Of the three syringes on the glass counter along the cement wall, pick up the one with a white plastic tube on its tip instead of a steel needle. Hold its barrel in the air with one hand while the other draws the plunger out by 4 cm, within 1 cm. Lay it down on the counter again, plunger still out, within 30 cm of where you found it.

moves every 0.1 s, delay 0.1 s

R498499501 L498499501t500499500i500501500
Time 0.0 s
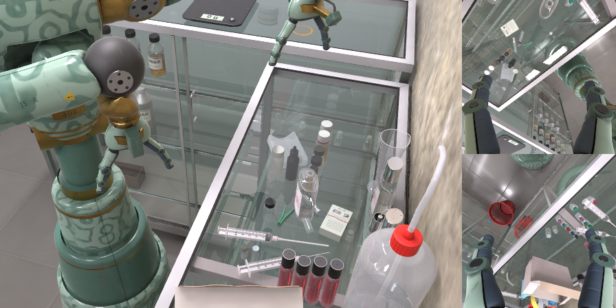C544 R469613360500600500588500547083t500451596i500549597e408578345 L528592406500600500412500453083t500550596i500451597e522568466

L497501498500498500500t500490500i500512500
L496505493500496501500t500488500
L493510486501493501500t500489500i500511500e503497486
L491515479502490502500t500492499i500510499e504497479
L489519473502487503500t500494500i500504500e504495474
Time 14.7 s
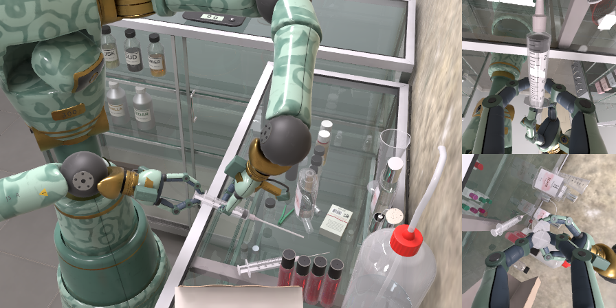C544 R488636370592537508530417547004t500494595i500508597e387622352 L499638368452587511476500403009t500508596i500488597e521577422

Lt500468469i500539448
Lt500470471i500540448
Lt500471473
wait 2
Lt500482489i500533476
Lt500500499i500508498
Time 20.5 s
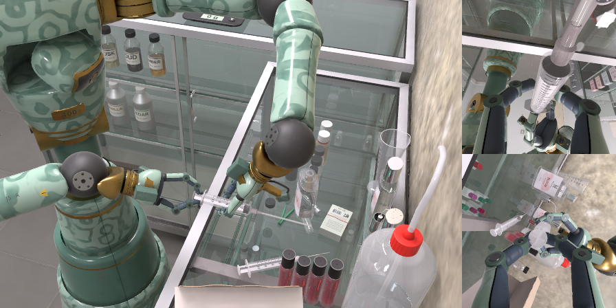C544 R488636370592537508529417547004t500492597i500507595e387622352 L499639368447584510483500402017t500516596i500488596e522579423

Lt500502500
hold
L499499501
L499498501
hold
hold
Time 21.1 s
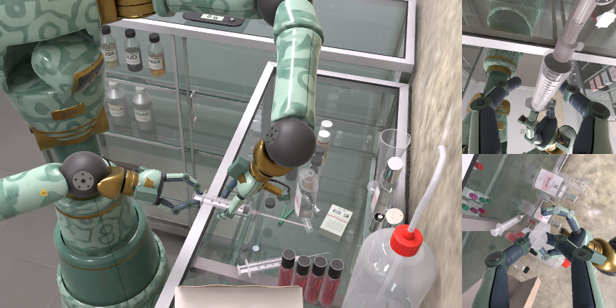C544 R488636370592537508530417547004t500492597i500507595e387622352 L499638369447584510483500402033t500522596i500478597e522579424

L499499501
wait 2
Rt500520488i500475483 L499498500500500498500
L498497500499501495500
L498496500498503492500
L498495499497504489500
L498495499497504488500
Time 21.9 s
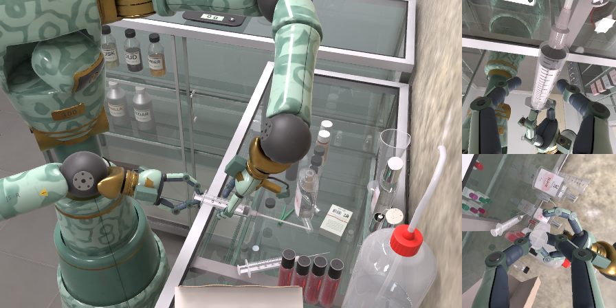C544 R488636370592537508530417547004t500493596i500507595e387622352 L499638368452587509481500402033t500522596i500478597e522577424

L498495500498504489500
L498496500498503492500e496488495
L499498500499502495500e496490495
L499498501499501497500
L499499501
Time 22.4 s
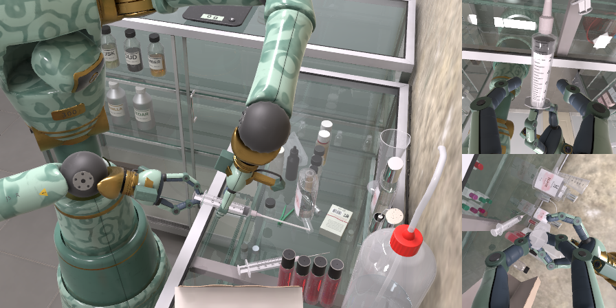C544 R488636370592537508530417547004t500493596i500507595e387622352 L499636367470595508474500403033t500522596i500478597e520571422

hold
hold
L498500501t500495500i500505500
L498501501
L498501501t500495500i500505500
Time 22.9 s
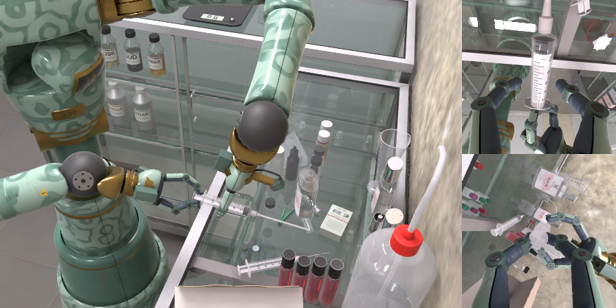C544 R488636370592537508530417547004t500493596i500507595e387622352 L499636368471595508474500403029t500520596i500480597e520571422

Lt500495500i500505500
Lt500495500i500505500
Rt500520487i500475484 Lt500495500i500505500
Lt500495500i500505500
Lt500495500i500505500
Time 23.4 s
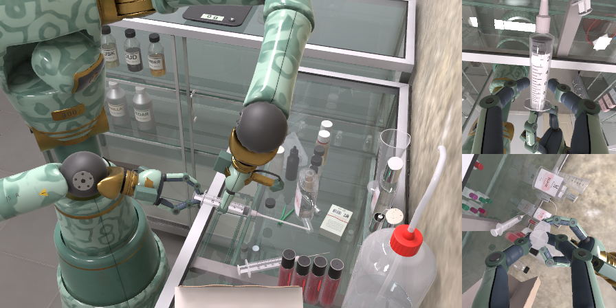C544 R488636370592537508530417547004t500493596i500508596e387622352 L499637368471595508474500403015t500513596i500487597e520571422

Lt500495498i500507497
Lt500485492i500523487
Lt500476484i500534474
Lt500473481i500535470
Lt500473481i500534471
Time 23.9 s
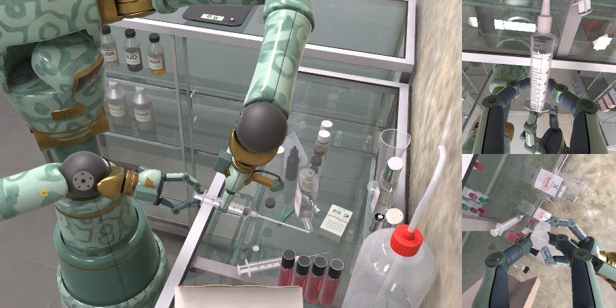C544 R488636370592537508530417547004t500494596i500508596e387622351 L499637368471595508474500403010t500511596i500490596e520571422

hold
hold
R495499501
R492499502
R491498503t500518488i500473482
R490498503
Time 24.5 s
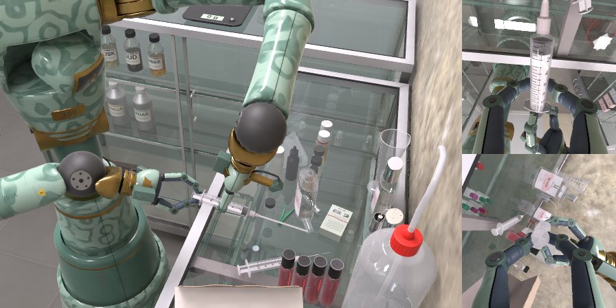C544 R487636370592537508529417547004t500494596i500508596e386622352 L498637368470595508474500403010t500510596i500490596e520571422

R490498503
R491498503
hold
hold
R496499501
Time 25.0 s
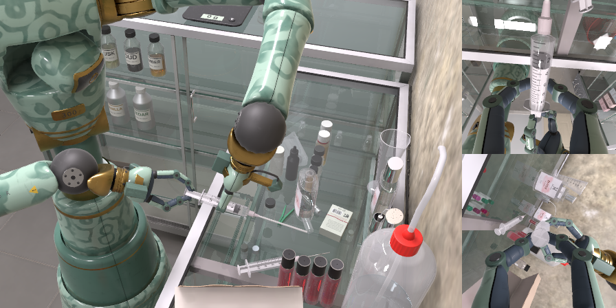C544 R484635371592537508529417547004t500494596i500508596e383622352 L498637368470595508474500403010t500510596i500490596e520571422

hold
hold
R494499502e497495497
R491498503e494495497
R489498503e492498499
R489498503
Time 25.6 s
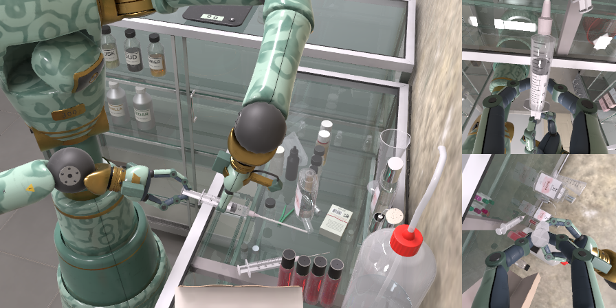C544 R483635371592537508529417547004t500494596i500508596e382621351 L498637368470595508474500403010t500510596i500490596e520571422

R490498503
R490498503
R489498503
R489498503
R491498503
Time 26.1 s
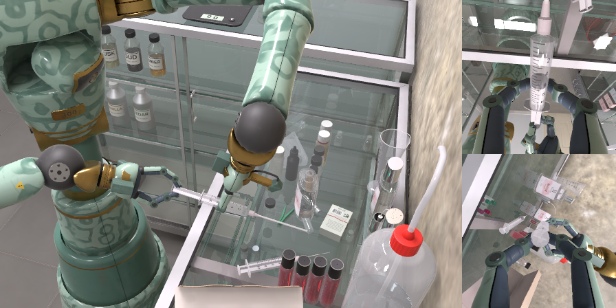C544 R479634372592537508529417547004t500494596i500508596e379621352 L498637368470595508474500403010t500510596i500490596e520571422

R492498503
hold
hold
R496499501
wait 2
Rt500512494i500482491
R498499501t500502499i500497499
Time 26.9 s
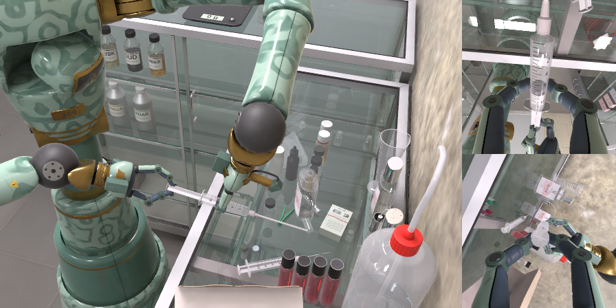C544 R477634373592537508529417547004t500494596i500508596e377621352 L498637368470595508474500403010t500510596i500490596e520571422

R497499501t500498500i500502500
R495499502t500497500i500503500
R491498503t500492499i500507499 L502502502500498498500e496491495
R485497505t500482499i500516499 L504505504499497496500e493483493
R479496506t500483499 L506509506499495493500e490479491
R476496507t500490500i500509500 L507510506499494493500e490482491
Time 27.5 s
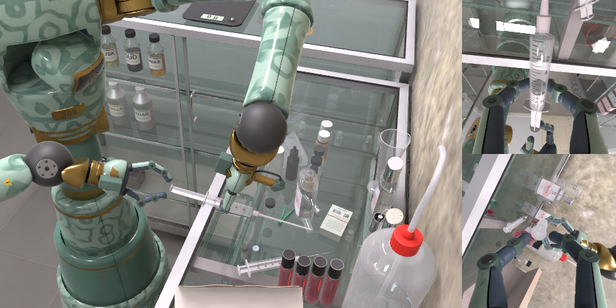C544 R474634374592537508530417547023t500483596i500517597e374621352 L500638368473596507476500403009t500510596i500489596e519567421

R484497505t500498500 L504505503e493490493
Rt500501501
L500500501
R500499501
hold
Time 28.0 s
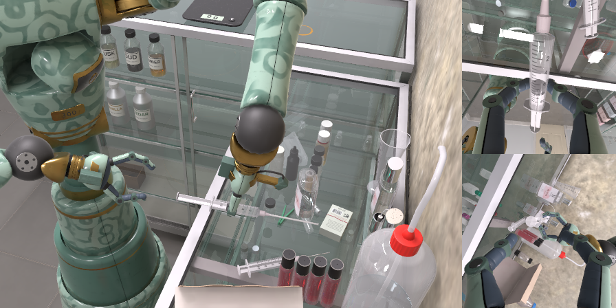C544 R467633375592537508530417547041t500474596i500526597e368620353 L502641369479598504481500402009t500510596i500489596e516562419

L499499501
L501502502499501499500
L504508504499502498500
L507515508500504498500
L511523511500506497500
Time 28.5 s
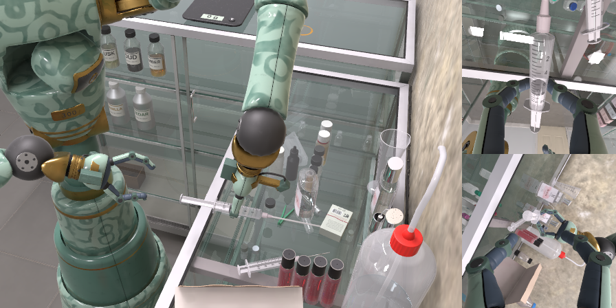C544 R467633375592537508530417547041t500474597i500526597e368620353 L504644370481598504479500402009t500510596i500489596e516563419

L512527512499506497500e509522505
L511526510499505498500e510527507
L508522508e507524505
L504515505e504517503
L501508502e501509499
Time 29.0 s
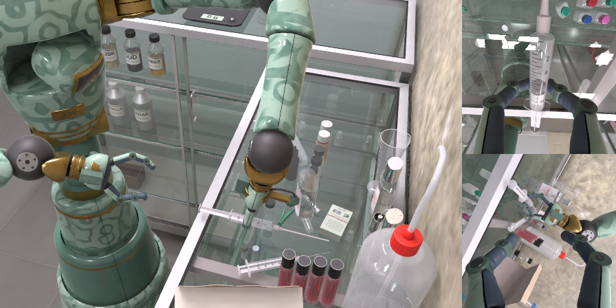C544 R467633375592538508530417547041t500474597i500526597e368620353 L510657375484599505471500404009t500510596i500489596e520574422

L499503501500500499500e500505498
Le500503499
hold
hold
Lt500486493i500521489
Lt500501500i500501500
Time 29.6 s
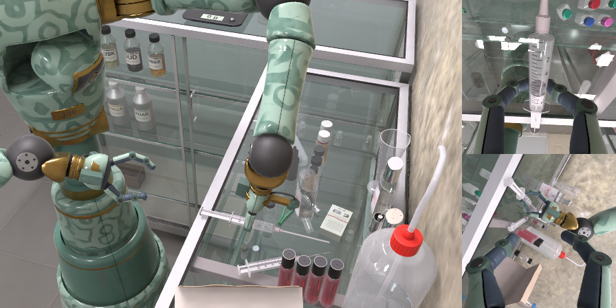C544 R467633375592537508530417547041t500474597i500526597e368620353 L510659375485599505471501404009t500509595i500489596e521576422

Lt500502500i500498500e501505501
L499498501t500504500i500497500
L499492501500501500500t500510500i500490500e503504507
L499484500500503500500t500516500i500484500e504504510
L499475501500505500500t500512500i500488500e504500512
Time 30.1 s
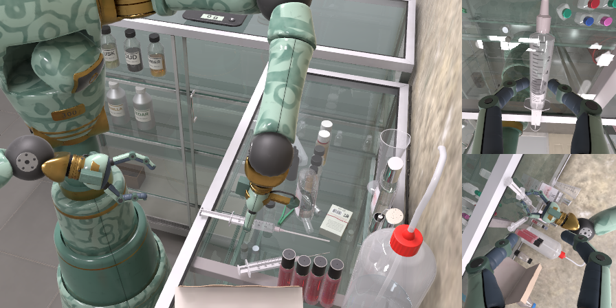C544 R467633375592537508530417547041t500474597i500526597e368620353 L510657375485599505471500404019t500515596i500485596e522577424

L498467501500508500500t500507500e503494512
L496465502500510500500e501489508
L494466502500510500500e499485504
L494474502500508500500
L495483502500506500500
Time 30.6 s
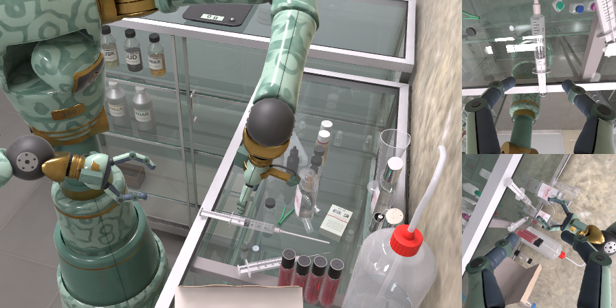C544 R467633375592537508530417547041t500474597i500526597e368620353 L509641376486599507457500410043t500527596i500473596e523573430

L497491501
hold
hold
hold
hold
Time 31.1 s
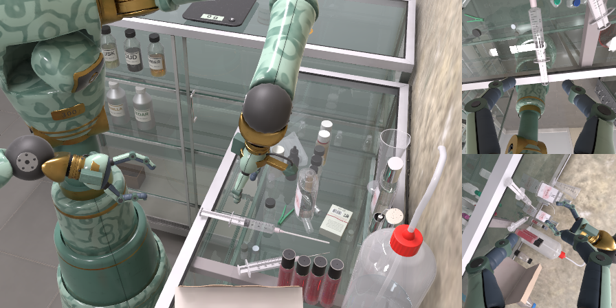C544 R467633375592537508530417547041t500474597i500526597e368620353 L508636376486599508452500412043t500528596i500473596e523571431

hold
hold
L499500501
hold
hold
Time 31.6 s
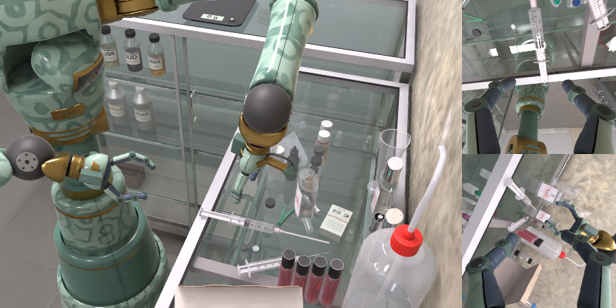C544 R467633375592537508530417547041t500474597i500526597e368620353 L508637376486599508452500412043t500528596i500473596e523571431

hold
hold
hold
hold
hold
hold
hold
hold
hold
hold
hold
hold
hold
hold
hold
hold
hold
hold
hold
hold
hold
hold
hold
hold
hold
hold
hold
hold
hold
L499499501
done
